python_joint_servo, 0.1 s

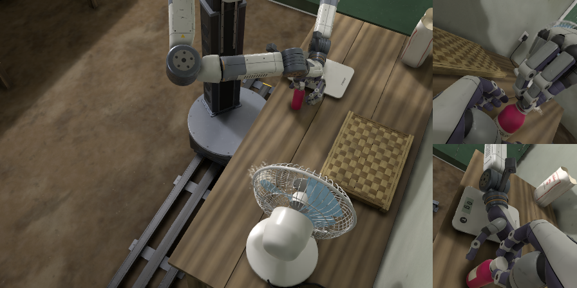R joints 63 26 -86 100 -90 56 139, 403 49 122, -2 3 -100, -30 95 3, 17, tips 16 31 125, 23 63 125, 7 62 126, -10 43 56, -22 42 51. L joints -13 36 -37 105 28 10 70, 399 59 69, 23 -95 -23, -97 -21 -8, 63, tips 15 -8 125, 21 -86 126, 4 -87 126, -12 -87 122, -27 -89 109. Torso joints 782. Base. Camera 1139 -620 1199, -50 23 -84, 43 90 0
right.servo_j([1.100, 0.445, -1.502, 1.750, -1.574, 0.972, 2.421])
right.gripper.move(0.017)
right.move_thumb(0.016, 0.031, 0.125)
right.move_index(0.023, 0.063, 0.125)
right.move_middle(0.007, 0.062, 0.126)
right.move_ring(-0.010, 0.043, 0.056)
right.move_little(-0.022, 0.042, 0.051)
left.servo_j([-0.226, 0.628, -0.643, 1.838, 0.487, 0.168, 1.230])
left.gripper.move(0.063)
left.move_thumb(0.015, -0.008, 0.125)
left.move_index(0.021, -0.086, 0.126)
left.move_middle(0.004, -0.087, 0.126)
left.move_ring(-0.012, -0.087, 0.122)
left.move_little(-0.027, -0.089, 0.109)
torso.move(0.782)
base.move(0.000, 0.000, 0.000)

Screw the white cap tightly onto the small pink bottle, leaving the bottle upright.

right.servo_j([1.079, 0.460, -1.482, 1.727, -1.524, 0.967, 2.360])
right.gripper.move(0.001)
right.move_thumb(0.016, 0.043, 0.122)
right.move_index(0.023, 0.059, 0.124)
right.move_middle(0.006, 0.055, 0.122)
left.gripper.move(0.064)
left.move_thumb(0.015, -0.007, 0.125)
